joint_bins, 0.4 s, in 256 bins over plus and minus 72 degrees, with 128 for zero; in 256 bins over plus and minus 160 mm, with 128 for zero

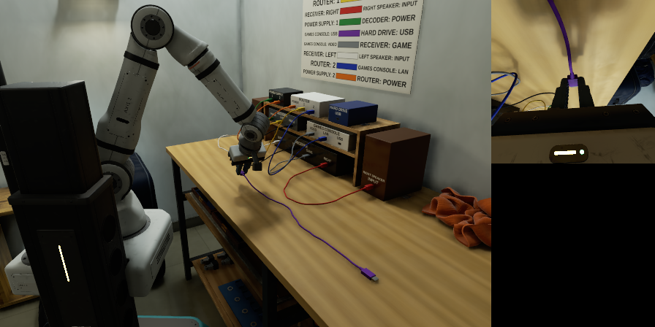R joints 73 18 125 46 53 -132, 297 -339 58, 52 24 -82, -42 91 -1, 15. Torso joints 353. Base. Camera -763 -423 491, 93 6 -36, 5 -100 -3

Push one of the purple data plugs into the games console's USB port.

133 120 130 135 121 147 0 128 128 128 128
